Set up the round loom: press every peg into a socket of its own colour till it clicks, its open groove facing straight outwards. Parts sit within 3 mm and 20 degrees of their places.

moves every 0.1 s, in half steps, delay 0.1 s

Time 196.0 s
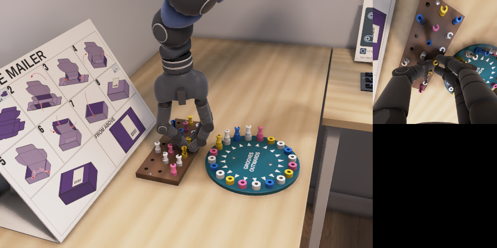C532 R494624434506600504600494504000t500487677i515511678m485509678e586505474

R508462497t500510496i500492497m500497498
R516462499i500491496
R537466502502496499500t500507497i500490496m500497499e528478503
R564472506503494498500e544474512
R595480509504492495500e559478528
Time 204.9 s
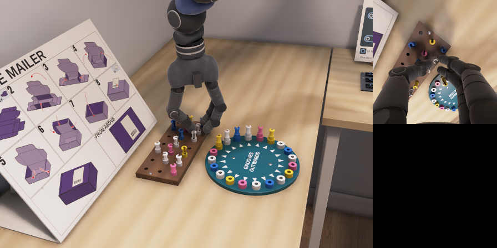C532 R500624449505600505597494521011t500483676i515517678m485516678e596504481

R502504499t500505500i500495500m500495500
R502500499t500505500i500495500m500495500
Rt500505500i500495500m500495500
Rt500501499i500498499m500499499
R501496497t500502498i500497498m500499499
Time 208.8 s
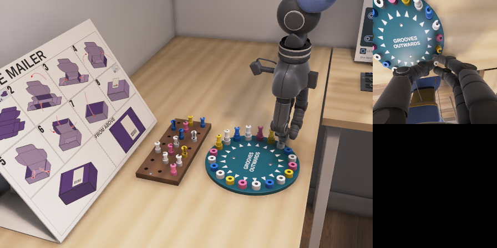C532 R548621434500600506551495586000t500490676i515512679m485507677e627500496

R497500495507510486500e457484464
R498500497507510486500
R499498498
R500500500502502496500
R502502499
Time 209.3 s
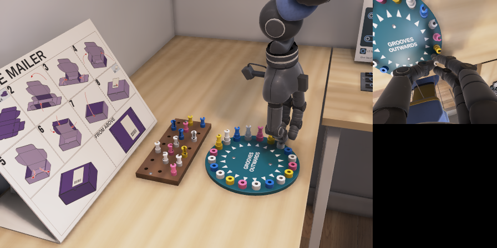C532 R547622434512599510557485581000t500490676i515512679m485507677e618497489

R501504497
R501506497
R501506497t500502500i500494497
R501506497
hold
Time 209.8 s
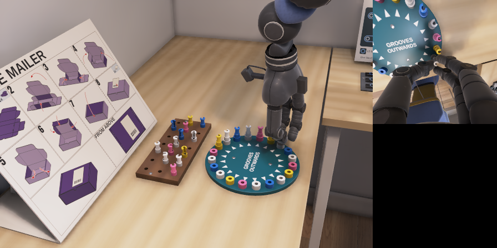C532 R547623434513599510557484581000t500490676i515512679m485507677e617497488

hold
hold
hold
R502498499
R502492499
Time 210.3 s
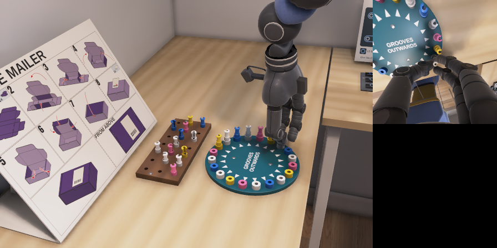C532 R547623434513599511557484581000t500489677i515512678m485507677e617497488

R502490499
R501490497
R502492496
hold
hold
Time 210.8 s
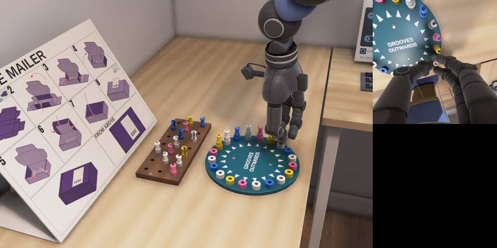C532 R547621434513599510557484581000t500489677i515511678m485507677e618496488

hold
hold
R500498500491500497500
R499500503484500494500
R501500502487500494500
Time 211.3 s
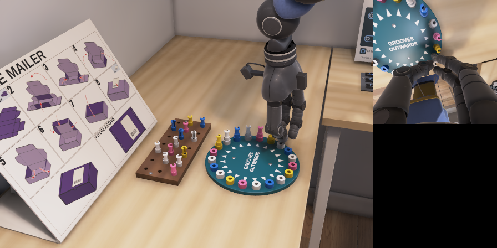C532 R547621434514599506557487581000t500489677i515511678m485507677e618497490

R502500499
R499500496
R501504497
R502506499
R502506499e501502502
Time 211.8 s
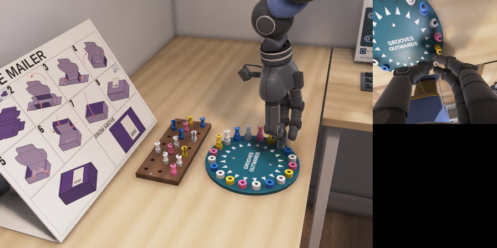C532 R547623434516599502556489582000t500489677i515511678m485507677e619500493

hold
hold
hold
hold
hold
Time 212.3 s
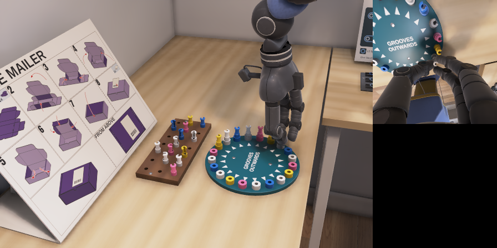C532 R547623434516599502556489582000t500489677i515511678m485507677e619500492

R502508496t500507497i500493498m500497499
R502514496t500512494i500489496m500493497
R502520496t500514493i500487495m500491496
R503524498i500486494
R503518498i500486495
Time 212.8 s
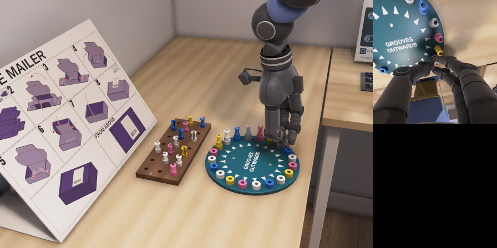C532 R547625434516599502557489582000t500491675i515512677m485503676e618501493

Rt500513494i500486496
R502504499
R502494499
R502492499
hold
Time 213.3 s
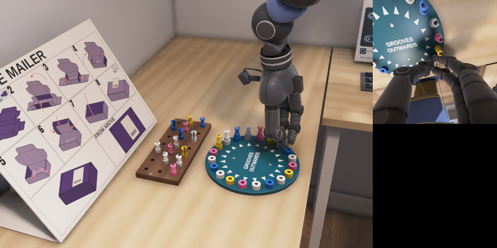C532 R547624434516599502557489582000t500491676i515512678m485503676e618501493

R502494496
hold
hold
Rt500510495i500490496m500496498
Rt500503499i500496499m500499500
Rt500499500i500501500m500501500
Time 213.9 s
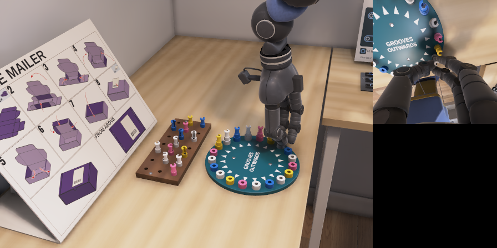C532 R547624434516599502556489582000t500491676i515512679m485503676e618501493

Rt500498500i500502500m500502500
Rt500497500i500503500m500503500
Rt500496500i500504500m500505500
Rt500490500i500510499m500514501
Rt500491500i500508499m500513501
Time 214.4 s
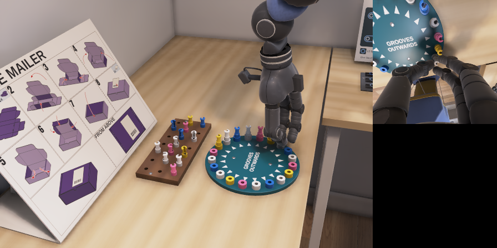C532 R547624434516599502556489582001t500487676i515516679m485506676e618501493

Rt500493500i500503499m500511501
Rm500505501
Rm500503501
Ri500499500
hold
R502496499
R502492499
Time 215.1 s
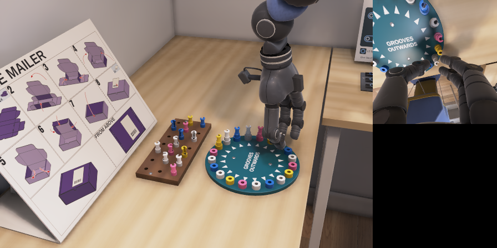C532 R547624434516599502556489582021t500478676i515521678m485521678e618501493

R501482497
R499472498
R497468499501498502500
R491468504e511484491
R476474511501494502500e501486487
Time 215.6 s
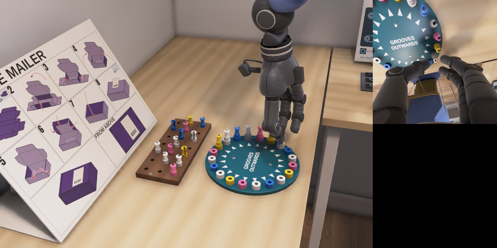C532 R547619434516599502556489582021t500478676i515521678m485521678e620499492

R458480520501490504500e492492488
R437490532502484506500e482500491
R421494540502480511500e473502489
R411498547502478511500e472506490
R408498549503478512500e470508491
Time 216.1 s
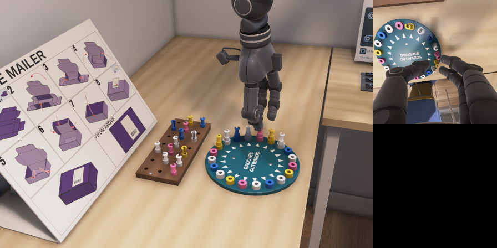C532 R533615442511599504547491588021t500478676i515521678m485521678e617496488

R408498549502478513500e470510494
R413498546501478512500e470514498
R430502539502482511500e472528512
R449506529501488509500e476540525
R469514515502492506500e482536527
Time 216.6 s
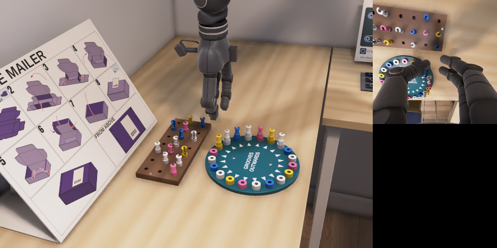C532 R509615455501600506529494595021t500478676i515521678m485521678e609500487

R487522506e485526517
R494516499501498502500e491514508
R501508497
hold
R502498499
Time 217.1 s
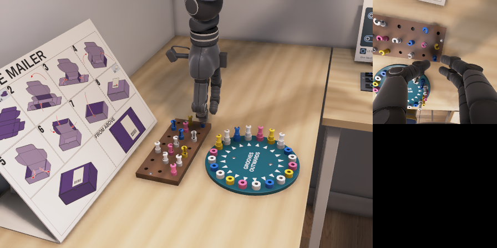C532 R505620457499600506526494597021t500478676i515521678m485521678e606505490

hold
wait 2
R501504497t500504500i500495500m500495500
R499512498
R499518498t500504500i500495500m500495500
R501518497t500504500i500495500m500495500
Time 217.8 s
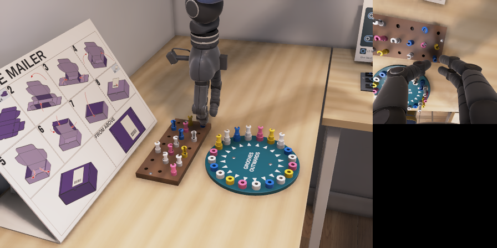C532 R505622458498600506526494596015t500481676i515518678m485518678e605506490

R501512497t500504500i500495500m500495500
R501506497t500504500i500495500m500495500
Rt500504500i500495500m500495500
Rt500504500i500495500m500495500
R503492498t500504500i500495500m500496500
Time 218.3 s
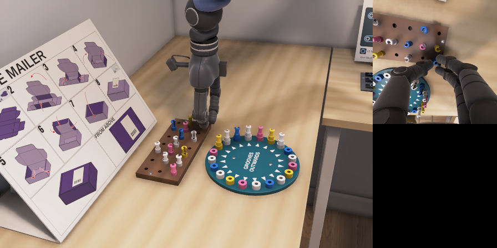C532 R504625458498600506526494596002t500486676i515511678m485511678e604507491

R502486499t500501499i500499499m500499499
R501476497t500503498i500497498m500498498
R502468496t500506497i500494497m500496498
R504462495500504500500
R507460493501508502500
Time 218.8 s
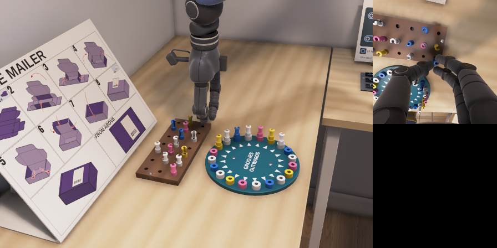C532 R505621457498600506526495596000t500489676i515510678m485506677e606506491

R517466486503520501500t500505498i500493497e512486492
R529472476502534499500e511488495
R543480464502550499500e510494501
R556488458504566499500e511498505
R563496454504574499500e506502506
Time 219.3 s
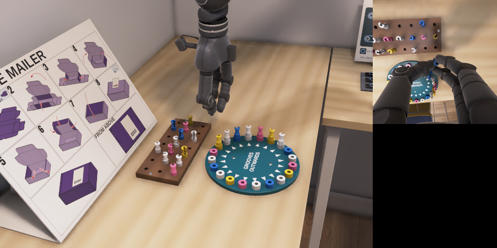C532 R511613452500600507550494586000t500489675i515510678m485504676e610502489

R564498452503578498500e503504505
R565498450503578498500
R564498452504578495500e502502503
R564500455503578493500e512482489
R562498456501578494500e518480491
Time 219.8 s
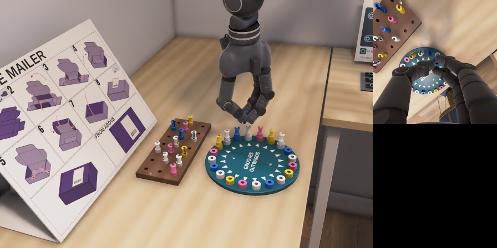C532 R528613440507599509594491531000t500489675i515510678m485504676e612501490

R561496457502574496500e526478492
R557500462501570497500e526488502
R548502468499558496500e519506514
R537506476499544496500e508518523
R522518486499528498500e500522522
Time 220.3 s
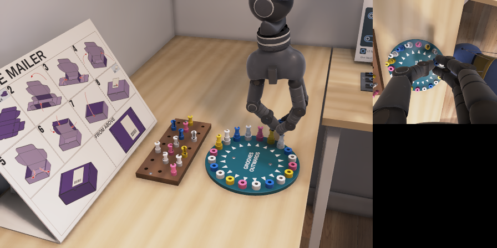C532 R544613430514599504593488466000t500489675i515510678m485504676e619497489

R512526492499514498500
R504526495
R502522496
R502514496
R501506497
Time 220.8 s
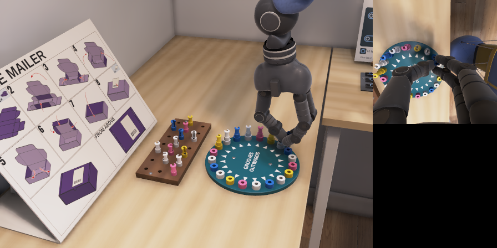C532 R547620428515599501588487454000t500489675i515510678m485504676e617501493

hold
R502498499
R502498499
hold
R501498497
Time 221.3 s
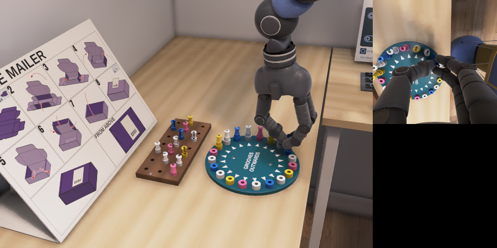C532 R547621428515599501588487454000t500489675i515510678m485504676e616502493

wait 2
R502500499500508500500t500507498i500491497m500497499
R500502500498514501500t500512494i500487494m500493496
R501502502498516501500t500515493i500484493m500490495
R501502502500516500500t500515493
R502500499500510500500i500484493
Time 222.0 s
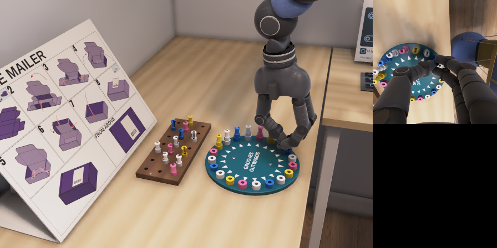C532 R547622428515599499584487447000t500491675i515509678m485502675e617504495

R501500497
R501502497
R501506497
R502512499e497504502
R503518498
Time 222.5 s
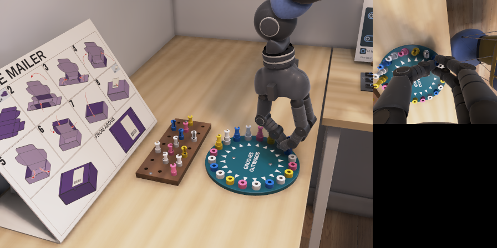C532 R547623428515599498581487443000t500491675i515509678m485502675e617505496

R502524496
R501528497t500515493i500485494
R502522499
hold
R501510497
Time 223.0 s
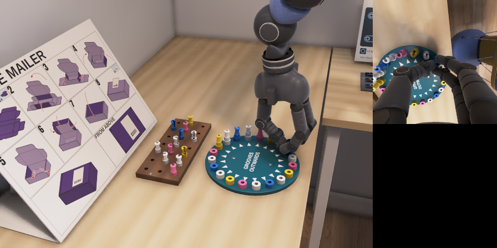C532 R547625428515599499581486443000t500492675i515509677m485502675e616505496

R501498497
R502496496
R502496496
hold
hold
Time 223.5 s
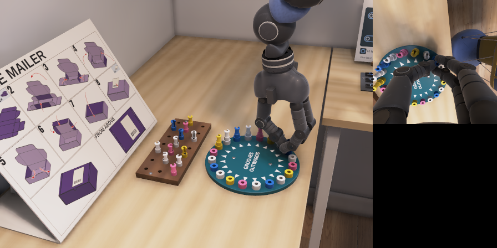C532 R547624429516599498581486443000t500492675i515509678m485502675e616505496

hold
Rt500508496i500492497m500496498
Rt500501500i500499500m500499500
R501498497t500499500i500502500m500502500
Rt500498500i500503500m500503500
Rt500496500i500504500m500504500
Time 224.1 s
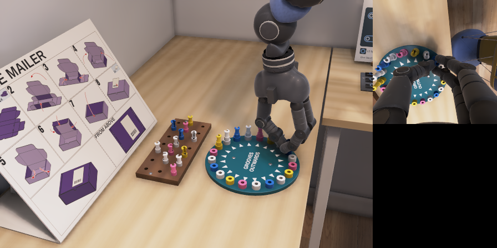C532 R547624428515599498581486444000t500490676i515510678m485503676e616505496

Rt500491500i500508500m500510501
Rt500487501i500511500m500513502
Rt500492501i500509500m500512502
Ri500504500
Rm500504501
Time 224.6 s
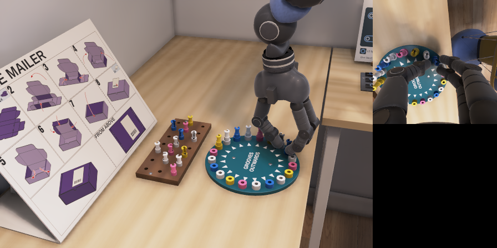C532 R547624428515599498581487444018t500478676i515521678m485516677e616505496

Ri500499500
Rm500502500
hold
R501494497m500501500
R501486497
R502478499
R501472497e510488493
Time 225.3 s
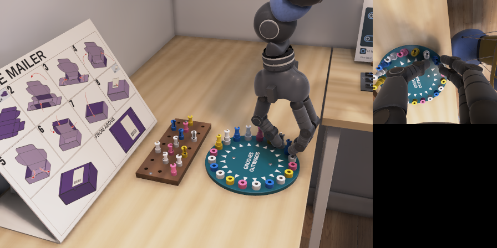C532 R547623428515599498581487444021t500478677i515521678m485521678e617505496

R495468496500498500500e509484489
R481468493500492500500
R465476490501486502500
R441486487501480502500
R420492481501472504500e443486454
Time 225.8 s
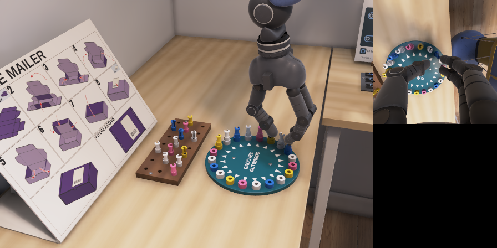C532 R543616428515599499585487448021t500478677i515521678m485521678e617501492

R405496479501466504500e435486445
R399496478499462506500e432490442
R397498479499460506500
R396498480500460507500
R396498480500462507500
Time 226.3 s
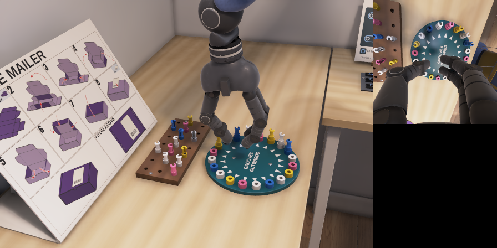C532 R517615423512599502597489478020t500478677i515521678m485521678e599497476

R401498481500464507500e444502444
R415500484497468507500e455502453
R433500487499476506500
R456510491499484506500
R477520494501490504500
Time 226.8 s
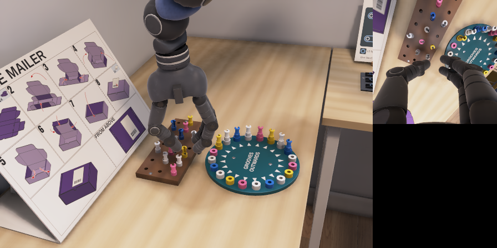C532 R492616419507600504599493509020t500478677i515521678m485521678e584497461

R492520498
R499510498
R501502497
hold
hold
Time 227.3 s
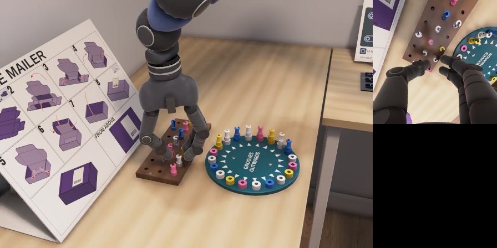C532 R489620418505600505599494513020t500478677i515521678m485521678e581499461

hold
R503506498t500505500i500495500m500495500
R503516498
R502520496t500505500i500495500m500495500
R502518496t500505500i500495500m500495500
R502512499t500505500i500495500m500495500
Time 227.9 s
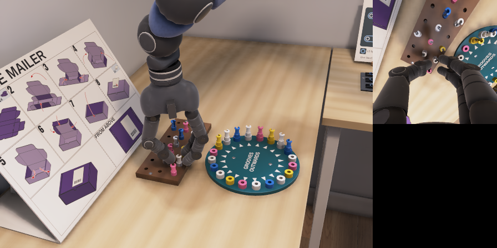C532 R489623418505600505599494513011t500483677i515517678m485516678e580501462

R502506499t500505500i500495500m500495500
Rt500505500i500495500m500495500
Rt500505500i500495500m500495500
R501492497t500502499i500498499m500499500
R501486497t500504498i500496498m500499499
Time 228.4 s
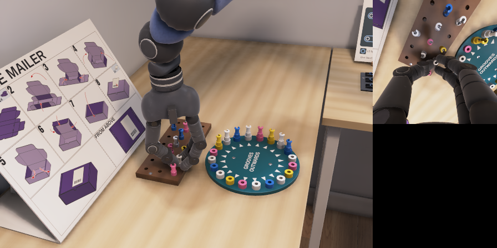C532 R489625418505600505599495513000t500489677i515512679m485509678e579502462

R501476497t500506497i500493497m500497498
R502468499t500507497i500493497
R506462498500502500500t500507497i500492497m500496499
R512462499500506500500
R526468500502514499500i500491496m500498499e519486504
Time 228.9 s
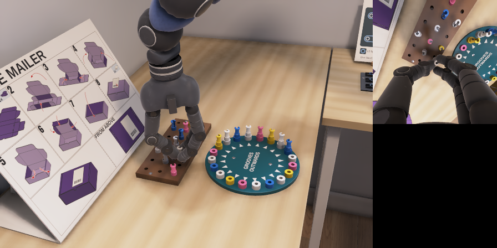C532 R490619418505600504599495512000t500491676i515512679m485506676e582499461

R548474500501524497500e527488516
R572480500502536496500
R589488504502544496500
R599494504501550494500
R604498505501554494500e552512564
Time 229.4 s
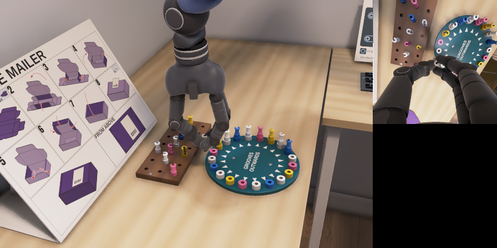C532 R505613419507600504599493486000t500491676i515511678m485505676e592496469

R608500507500554493500e558514565
R610498506500554493500e561518567
R607498506500554493500e561524567
R597498505498550494500e561526563
R580502505498540494500
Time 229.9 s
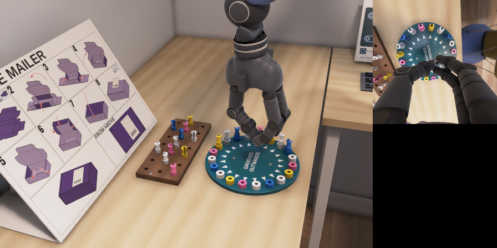C532 R534613421512599499579490440000t500491676i515511678m485505676e609500487

R560508503499528496500
R536518500499518496500
R516526499
R506528498501504497500
R502522499
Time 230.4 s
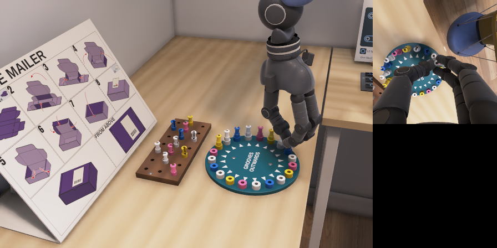C532 R547617422514599495562487423000t500491676i515511678m485505676e617506497

R501512497500500500500
R501506497
hold
R502500499
hold
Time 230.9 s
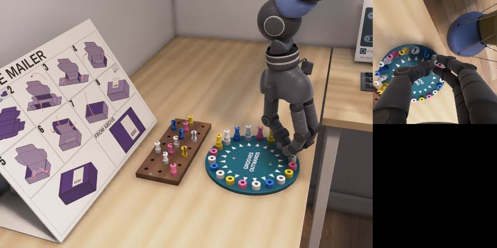C532 R548621422515599495561487422000t500491676i515511678m485505676e615508498

hold
hold
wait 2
R501500497498496504500t500511495i500488495m500495498
R501502497494492506500t500517492i500483493m500490496e519510518
R502502499496492505500
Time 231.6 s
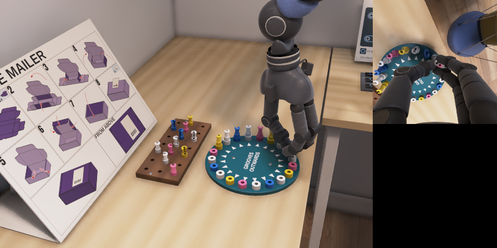C532 R548622422513599494563487424000t500491676i515511678m485504676e616509499

Rt500516492i500482492
R502502496m500492496
R501506497
R502512499
R503518498
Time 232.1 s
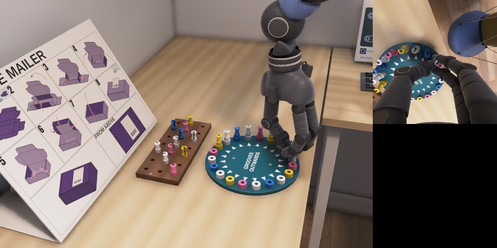C532 R548623422512599493566487426000t500492676i515511678m485503675e617509500

R502524496
R501528497t500513494i500486495m500495498
R502526499t500509496i500489496m500498499
R503518498498500501500t500505498i500492498m500501500
R503508498t500502499i500494499m500502501
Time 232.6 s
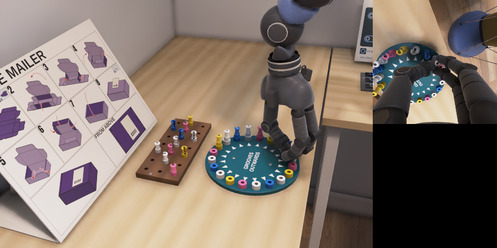C532 R548625422512599493565487426000t500492675i515511677m485504676e616511500

R503496498
R501494497
hold
R501496497t500505498
R501496497t500506498i500493498m500499500
Rt500507497i500492497m500498499
Rt500508497
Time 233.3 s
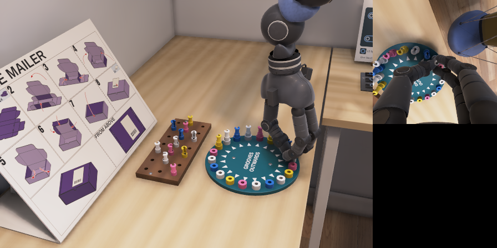C532 R548624422512599492566487426000t500491676i515511678m485505676e617511501

Ri500491497m500498499
hold
Rt500506497i500493497
Rt500502499i500498499m500499500
Rt500499500i500501500m500501500
Rt500498500i500502500m500503500
Rt500497500i500503500m500504500
Rt500496500i500504500m500505500
Rt500488500i500511499m500512501
Rt500490500m500512501
Ri500505499m500509501
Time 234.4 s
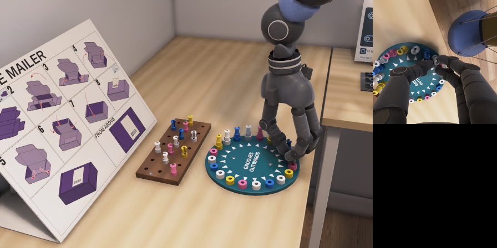C532 R548624422511599492566487426012t500482676i515519678m485514677e617511501

Ri500500501m500505501
Ri500498500
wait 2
R501496497
R501492497
R502482499e508490497
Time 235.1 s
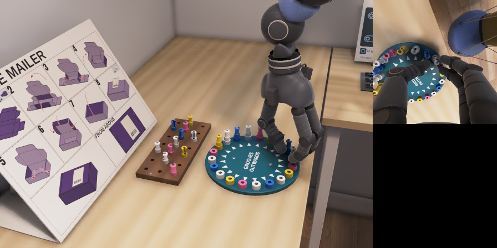C532 R548624422512599492566487426020t500478676i515521678m485520678e617511501

R501474497e511486495
R498468497500502500500
R491470497500506500500
R470474494503514501500
R448480491503522501500
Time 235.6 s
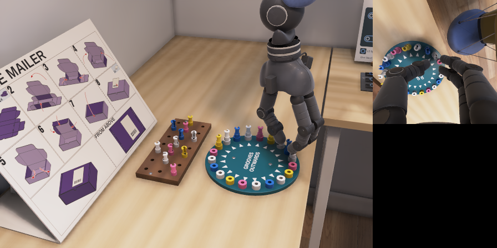C532 R546617422511599492563487423020t500478676i515521678m485521678e619508500

R425488488503534501500e456498477
R406494485504544502500e442502471
R395498483505548504500e432508466
R387498481505550504500e427512462
R385498483504552502500e425514459
